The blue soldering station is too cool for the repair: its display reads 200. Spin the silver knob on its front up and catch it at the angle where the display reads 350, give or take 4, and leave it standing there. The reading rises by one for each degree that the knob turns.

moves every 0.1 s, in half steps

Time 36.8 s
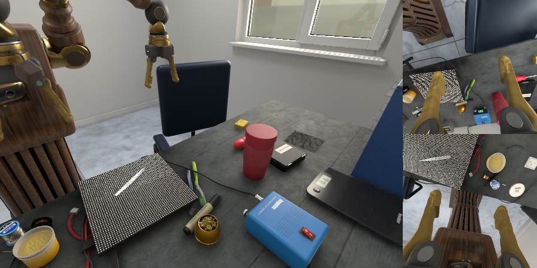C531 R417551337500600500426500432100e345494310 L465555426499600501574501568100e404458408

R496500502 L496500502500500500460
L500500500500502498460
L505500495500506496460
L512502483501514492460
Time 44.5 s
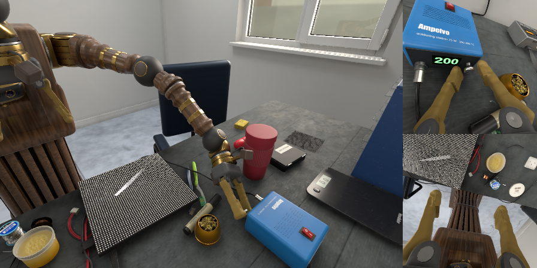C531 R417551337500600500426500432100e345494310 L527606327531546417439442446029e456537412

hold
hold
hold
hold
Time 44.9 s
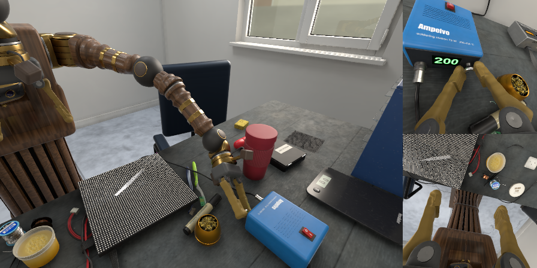C531 R417551337500600500426500432100e345494310 L527606327531546417439442446017e456537412

L488496513504500496500
L488496513509500491500
L488496515516500484500
L488498515523500474500
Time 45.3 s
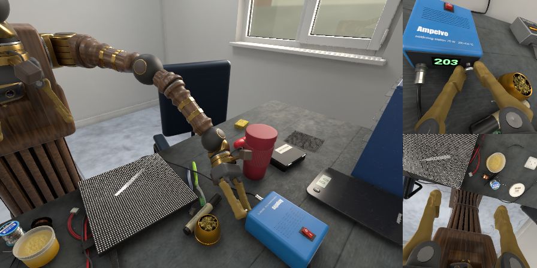C531 R417551337500600500426500432100e345494310 L527606327532548418437447444017e456536412

L488498515528502469500
L488500517532502465500
L486500516534504466500
L484502516536504466500e494506481
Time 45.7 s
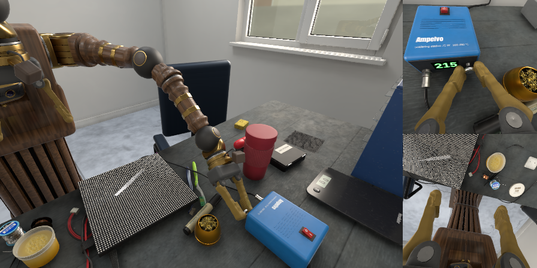C531 R417551337500600500426500432100e345494310 L527606327541555427428470437017e456531412

L482502516534504468500
L480504516532504469500
L482506516530502469500
L484504516530500465500
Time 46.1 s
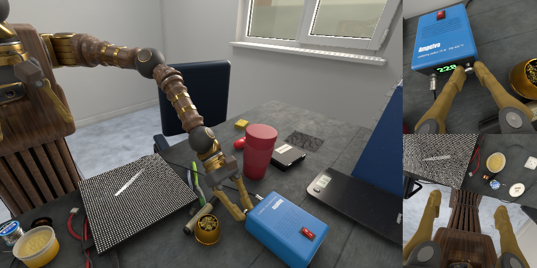C531 R417551337500600500426500432100e345494310 L528606328551560439424499436017e457532415

L488504517532500464500
L488502515532502464500
L488500515534502464500
L490500513536502466500
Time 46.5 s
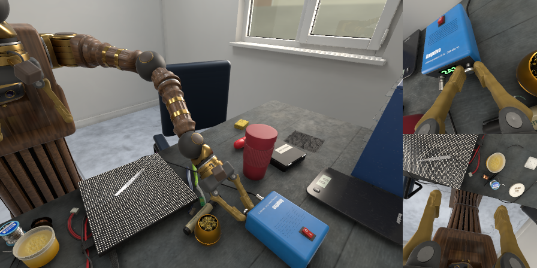C531 R417551337500600500426500432100e345494310 L528606328564558449426527438017e457534416

L490500513536502466500
L491498511536502466500e471520438
L491498511536500466500e469528440
L491496511536500466500
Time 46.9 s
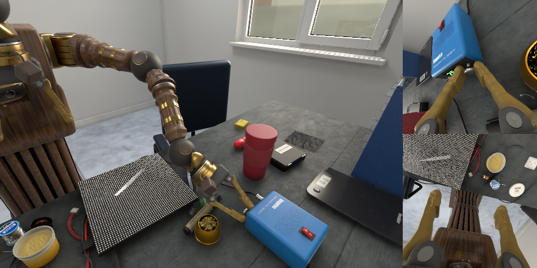C531 R417551337500600500426500432100e345494310 L529606329574554459433550445017e455533410

L493496509536500468500
L493496509531502473500
L493496509523500478500
L491496509514500487500
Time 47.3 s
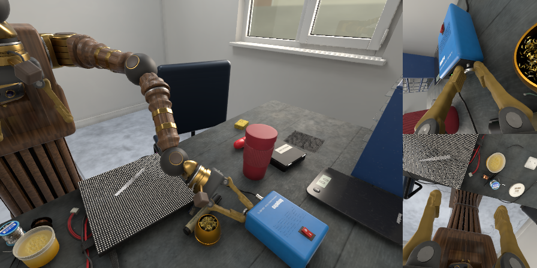C531 R417551337500600500426500432100e345494310 L529605329583546468444570456017e452534404

hold
hold
hold
L491496507502500500510
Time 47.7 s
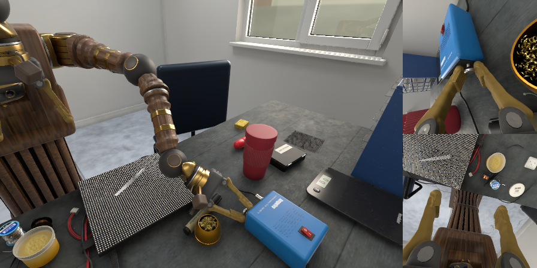C531 R417551337500600500426500432100e345494310 L529605329584545469445572457017e452534403

hold
hold
hold
L495498509498500502500
L495498511493502505500
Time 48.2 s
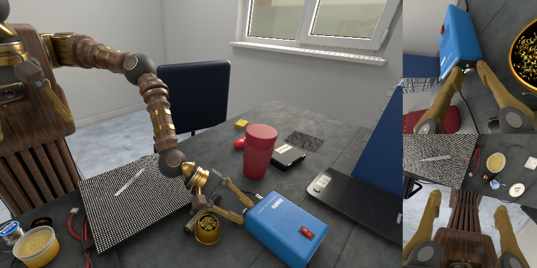C531 R417551337500600500426500432100e345494310 L528605329583546469445572458027e452534403

L496500514489504511500
L495500511480504518500
L495500509473500525500
L493500507468498533500e503522512
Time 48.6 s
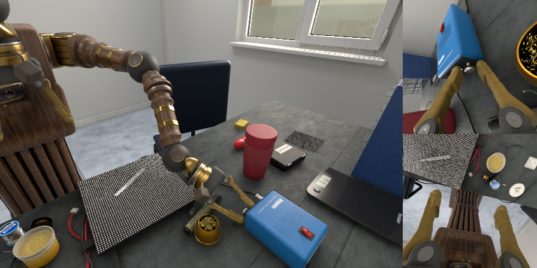C531 R417551337500600500426500432100e345494310 L528606329579549463438562452027e454533407

L491502509468498535500e505528513
L491502509466498536500
L489504509466498536500
L489504509466498536500
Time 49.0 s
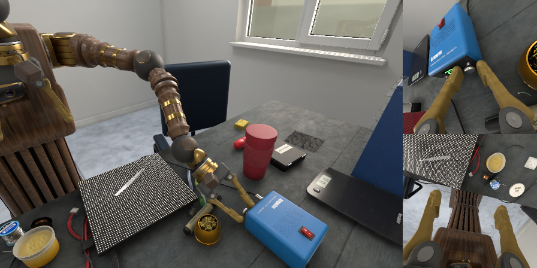C531 R417551337500600500426500432100e345494310 L528606329570555455430542442027e457534414

L487504509468498536500
L485504510468498536500
L481504510468498536500
L477504511467496538500
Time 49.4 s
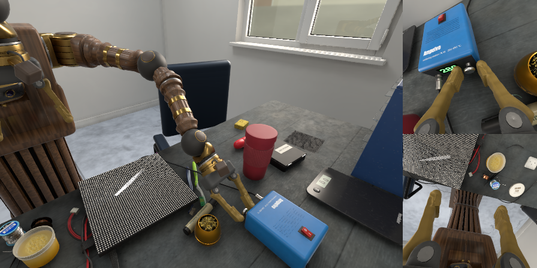C531 R417551337500600500426500432100e345494309 L528606329559559444425514436027e458534418

L477504511467496538500
L479500510467496538500
L483496510466496534500
L484492512466494534500
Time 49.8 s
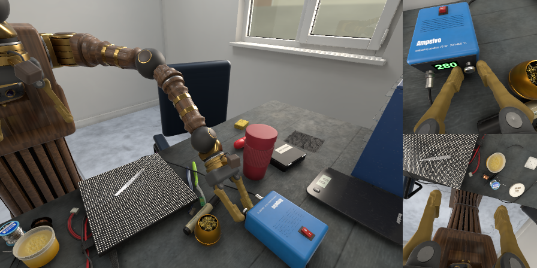C531 R417551337500600500426500432100e345494310 L528607328546558433426482435027e457532415

L482492512466492534500
R498498504 L481496512468494536500
L483498510468494535500
L483498510472496533500
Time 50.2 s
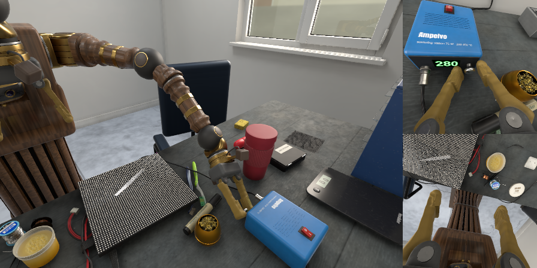C531 R417551337500600500426500432100e345494310 L527606328538553424433459438027e456532413

L484496512474496529500
L486496513481496522500
L486496513488496515500
L488496513493498507500
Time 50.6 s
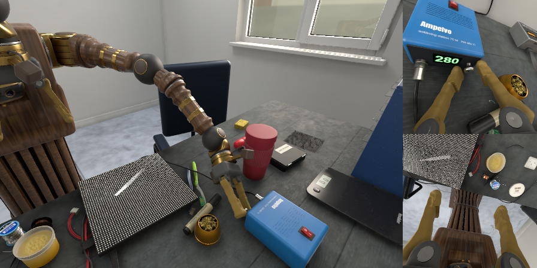C531 R417551337500600500426500432100e345494310 L527606328531548418443441443027e456536412

hold
hold
hold
hold
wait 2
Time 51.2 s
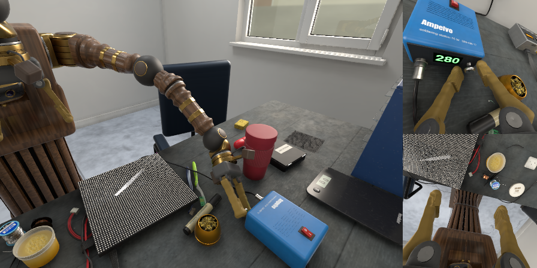C531 R417551337500600500426500432100e345494310 L527606328530547417444438445027e456537412

L486494513
hold
hold
hold
L488494513500498500485
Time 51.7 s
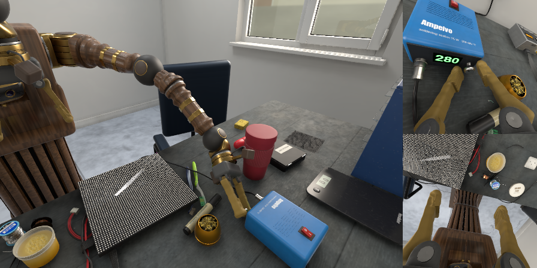C531 R417551337500600500426500432100e345494310 L527606328530547417444438445027e456537412

hold
hold
hold
hold
